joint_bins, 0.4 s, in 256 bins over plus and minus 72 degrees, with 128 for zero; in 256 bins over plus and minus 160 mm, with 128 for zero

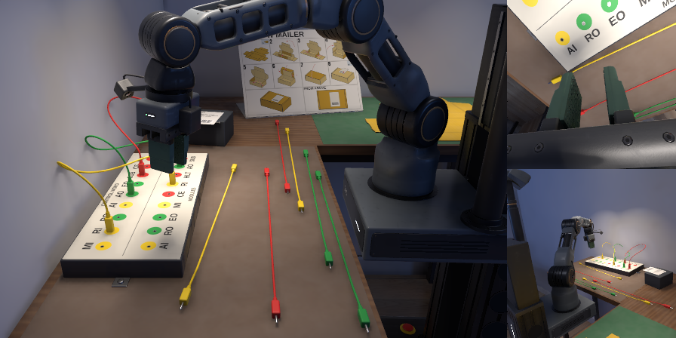R joints -34 37 63 -4 77 57, 534 310 171, 8 -2 -100, -37 -93 -1, 28. Torso joints 437. Base. Camera 373 971 442, 4 -92 -40, -100 -4 0

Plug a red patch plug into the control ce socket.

131 118 152 163 126 153 75 128 128 128 128
